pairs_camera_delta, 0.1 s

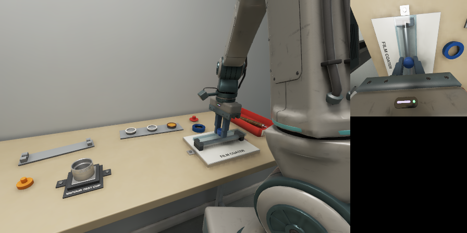R 165 57 601, -3 93 38, -40 -35 85, 26. Base. Camera 339, 2 -92 -38

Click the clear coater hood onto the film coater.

position x=+0 y=+2 z=+1 grip=-26 | base forward=+0 left=+0 turn_left=+0.0
